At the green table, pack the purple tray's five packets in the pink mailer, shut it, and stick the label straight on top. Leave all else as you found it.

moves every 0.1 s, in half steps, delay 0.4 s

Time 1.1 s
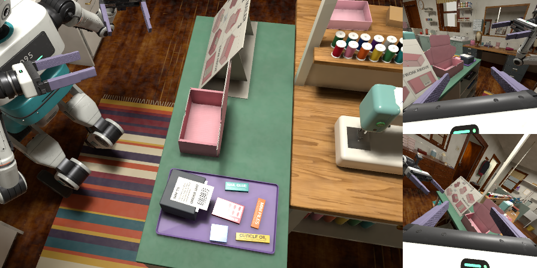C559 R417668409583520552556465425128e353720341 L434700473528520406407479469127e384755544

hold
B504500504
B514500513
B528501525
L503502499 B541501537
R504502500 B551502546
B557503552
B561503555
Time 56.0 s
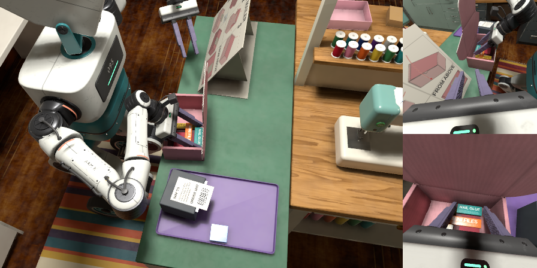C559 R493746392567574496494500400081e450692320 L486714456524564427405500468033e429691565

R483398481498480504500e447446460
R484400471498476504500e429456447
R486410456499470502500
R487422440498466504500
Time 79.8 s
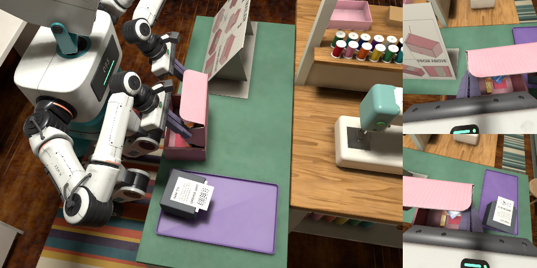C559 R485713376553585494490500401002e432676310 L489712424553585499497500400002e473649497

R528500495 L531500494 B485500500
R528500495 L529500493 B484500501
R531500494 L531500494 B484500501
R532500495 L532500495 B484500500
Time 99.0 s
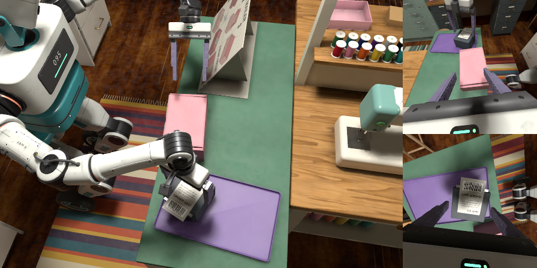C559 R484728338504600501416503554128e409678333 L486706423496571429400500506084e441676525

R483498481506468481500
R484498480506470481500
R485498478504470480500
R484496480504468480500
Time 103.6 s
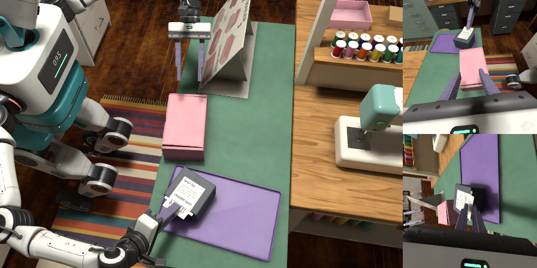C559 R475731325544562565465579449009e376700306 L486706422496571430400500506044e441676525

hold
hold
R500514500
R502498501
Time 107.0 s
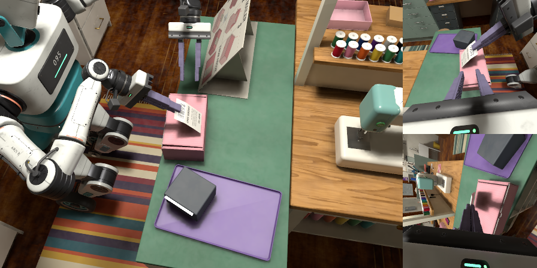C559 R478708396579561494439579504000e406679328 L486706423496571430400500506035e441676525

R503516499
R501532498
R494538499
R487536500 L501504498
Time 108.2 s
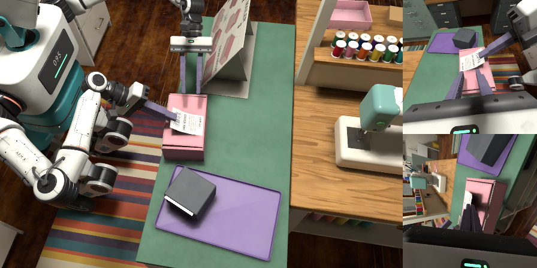C559 R473722396579561495439579504000e405689326 L487716414495571430400500506035e443679520

R497510501500500504500 L498528470500498500500
L501528489
L501522498
hold
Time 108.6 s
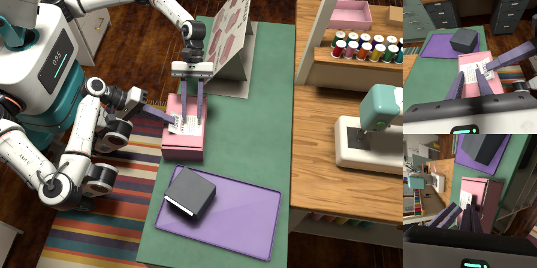C559 R472726396580560495440580504000e405695326 L487725397494571429400500508035e447683507

hold
hold
R497510501500500504515
hold
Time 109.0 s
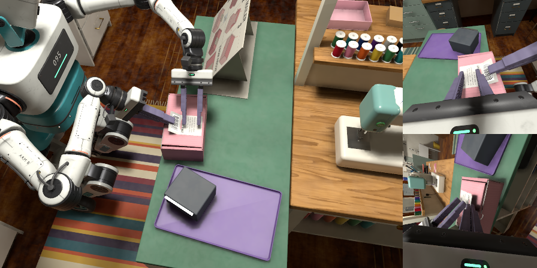C559 R471726396580560495440580504000e405696326 L486728394495570429400500507035e447685504

hold
hold
hold
hold
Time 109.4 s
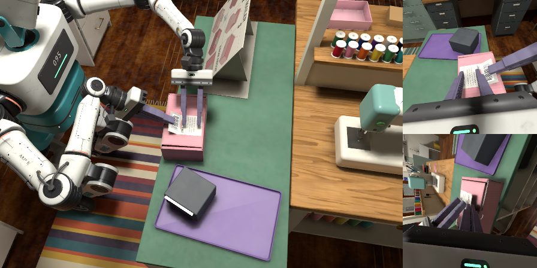C559 R471726396580560494440580504000e405696326 L486728394495570428400500507035e447686504

R487510502
R469510503e501518503
R453508502e499526502
R451504498500496504500e491524495
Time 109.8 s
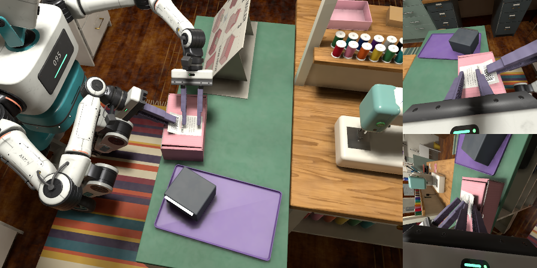C559 R472726396580560494440580504012e405696326 L486728394495570428400500507035e447686504

R457492483500490504500e469508469
R467470459500480504500
R478452440501472503500 L490502501
R481442430499468502500 L476488503
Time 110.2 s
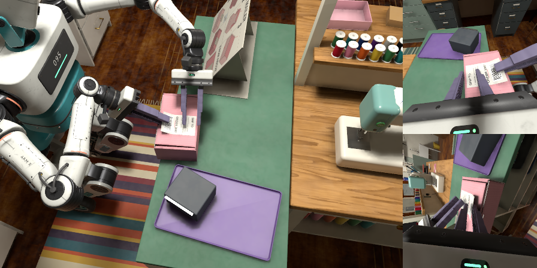C559 R465726396580560495440580504013e405699327 L486728394495570429400499507035e447686504

R486442426500470504500 L461484504
R493446425502478508500 L448488503
R506464435504492514500 L452504504
R519490449505510521500 L471518503
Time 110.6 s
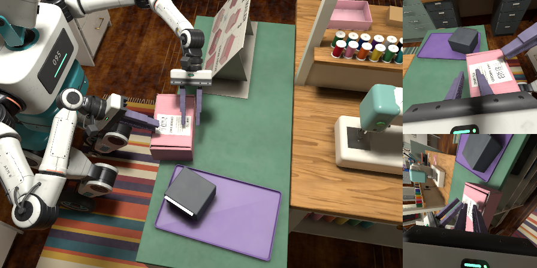C559 R458718387578562507438579494015e391698314 L485728394495570429400499507035e447685504

R527512458504522525500 L487520502
R531520460503524527500
R533520461503524527500 L497496505
R533522461503524527500 L499466511
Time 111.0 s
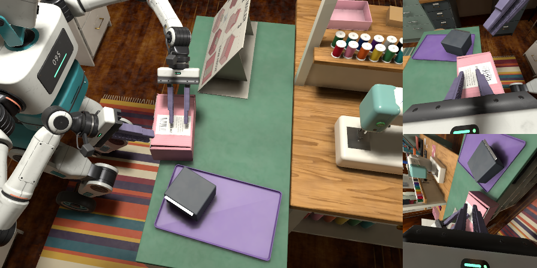C559 R458709372572567517433574489015e369693304 L475727395495571429400500506035e446682510

R532522463502524526500 L499438531
R531520464502524526500 L497430564
R531518464504524525500 L494434586
R531518464504524525500 L493438592e469474570
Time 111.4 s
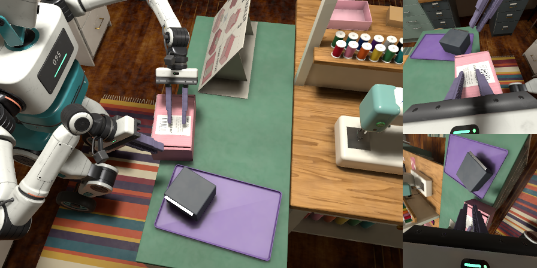C559 R465713363559581509419559504015e378692307 L474727396495571429400499507035e446682511

R530518462502524526500e541484529 L493444583
R530516462502524526500 L497454569
R531516464503524524500 L497468546
R531518464503524524500 L498488520
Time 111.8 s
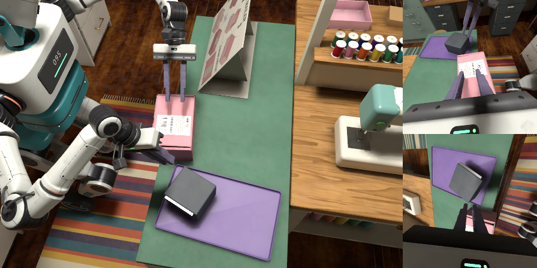C559 R472717355542591503411541521015e389690312 L474712410495570429400500506035e442677521

R531518464502524526500
R530520466502524526500
R525520470502522522500
R522518476501518519500
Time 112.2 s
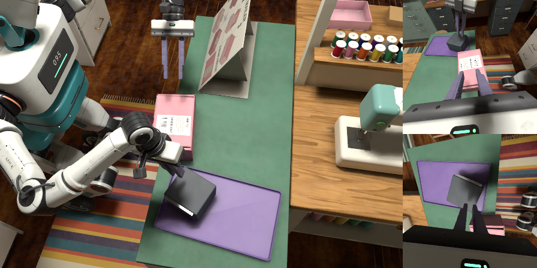C559 R478721347523597500410521537015e398687320 L473703423495570429400500506035e437674532

R514514483500512512500
hold
R502502496498502499500
hold
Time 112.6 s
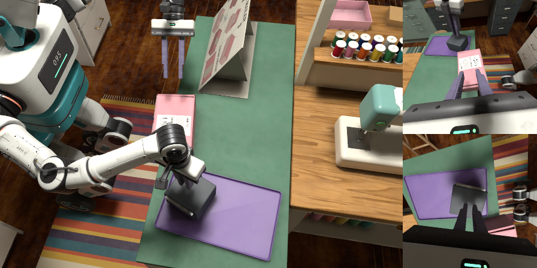C559 R484725340504600500415503553015e409683332 L473703423495571429400500507035e437674532

hold
hold
hold
hold
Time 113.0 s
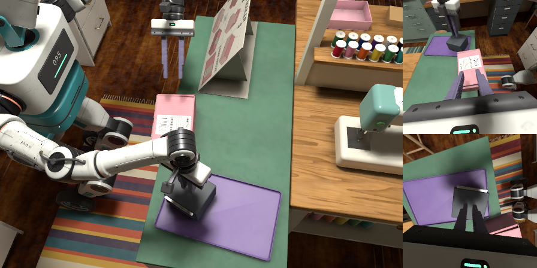C559 R485726339500600500417500556015e413681338 L473703423495571429400500507035e437674532

R500500500500500500540 L491502495500488500534
R500500500500500500540 L481506489500478500500
R500498500500500500540 L475512484501470498500
R500500500500500500540 L472516480500464500500
R500500500500500500540 L470520477500462500500
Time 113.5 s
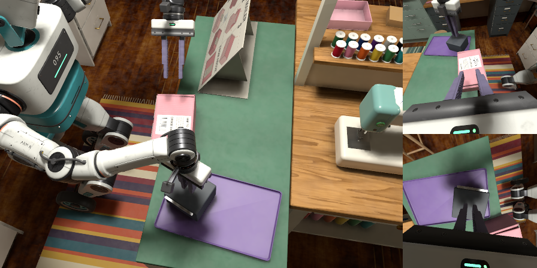C559 R485726339500600500417500556015e413681338 L473703423496571429400500506035e437674532

R500500500500500500540 L470524477500464500500
R500500500500500500540 L470528477500464500500
R500500500500500500540 L469528478499462502500
R500500500500500500535 L467528477499462502500
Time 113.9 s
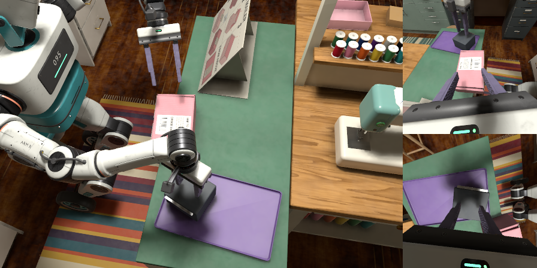C559 R485726339500600500417500556055e413681338 L467706419513571431402500481069e433669536

L467530477500462500500
L466530479500462500500
R500504500 L468526480499462502500
R504520502 L470524479497462501500
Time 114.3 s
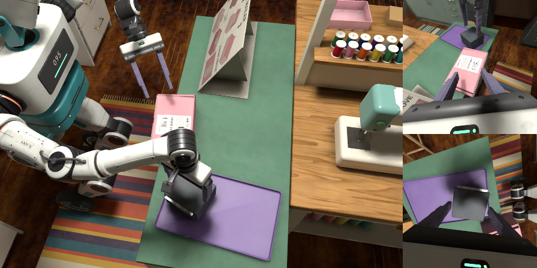C559 R485726339500600500417500556121e413681338 L460712414532571437411500455069e431660532

R507540504 L470526479498462499500e504472402
R505550503 L470530479500462500500e499474393
R502550501 L475532479499462502500e496484391
R501550498 L479532480499462502500
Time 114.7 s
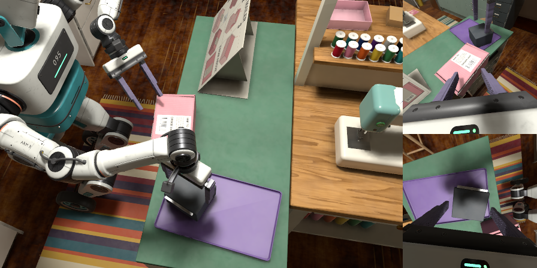C559 R485727339500600500417500556127e413681338 L453719410548571448427500432069e433652518

R500552500 L484536480500462500500
R500548500 L488538480502462501500
R500540500 L493542483499462502500
R500524500 L500546487499464502500
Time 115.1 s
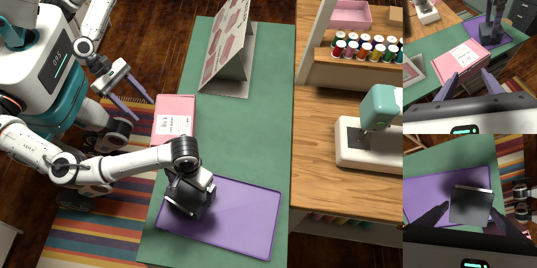C559 R486737340500600500417500556127e413686337 L447725405561570463449500414069e433647496

L508546490500466500500
L515538493500472500500
L521530495500482500500
L526518498500492500500
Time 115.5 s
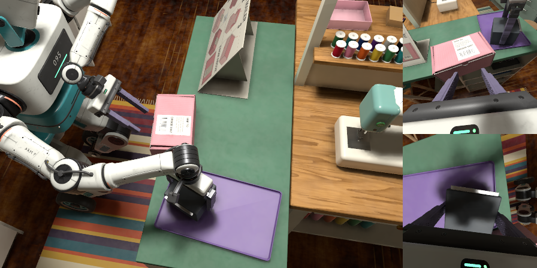C559 R486747340500600500417500556127e412692335 L445734401568571482475500403069e431650473

L530510500e503502504
L535506503500502500500
L542502507500506500500
L548500508500506500500
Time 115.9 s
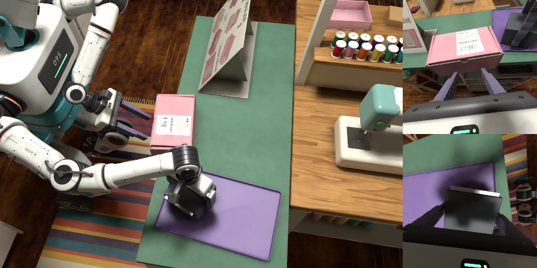C559 R486747339500600500417500556127e412692335 L449741399570571495494500400069e430656462

L549500511500506500500
L549500511500506500500
L549500511498506499500
L547500510498506499500
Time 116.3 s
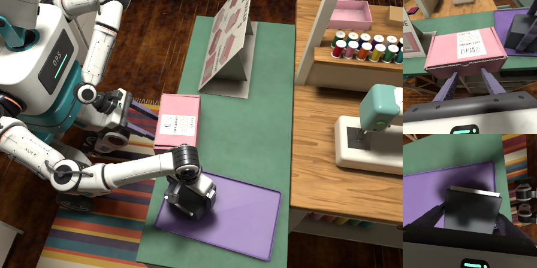C559 R486747340500600500417500556127e412692335 L457742400570571494491500400069e431657465

L545500509500506500500
L543500510500506500500
L539500508500504500500
L524500506
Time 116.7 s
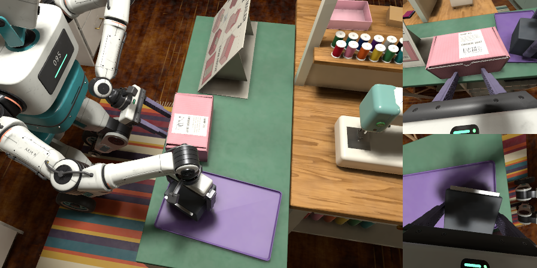C559 R486747340500600500417500556127e412692335 L468742403570571491487500401069e435658472

L508500502
hold
hold
hold
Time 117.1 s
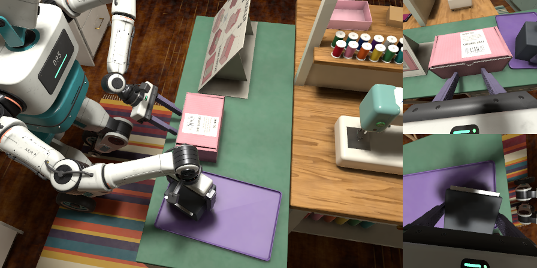C559 R486747340500600500417500556127e412692335 L476742404569571488484500401069e437659478

R500500500500500500460 L489482499500500500463e491482500
R500500500500500500460 L481460497
R500500500500500500460 L482434490
L495418484
R500500500500500500460 L520422477
R501500498500500500490 L542442473
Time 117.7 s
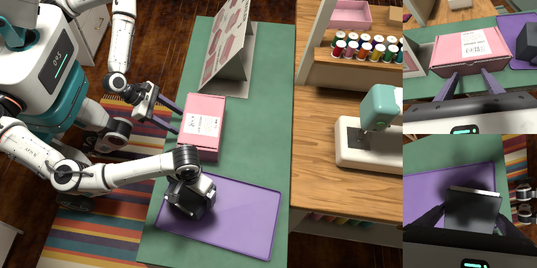C559 R486747340500600500417500556127e412692335 L476741405570571488484500401069e437657478

R501496498500500500490 L552472476
R503494499500500500490 L551500482
R505492498500494500500 L533520490
R508490498500488500500 L512526495e503508490
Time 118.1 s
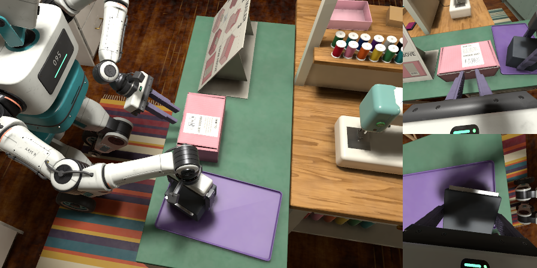C559 R486747340500600500417500556119e412692335 L475725401570571488484500401032e434651479

R508490498500476500500 L501526498
R505490498500464500500 L499520502
R504490502500448500500 L499516502
R503490504500436500500 L497516501
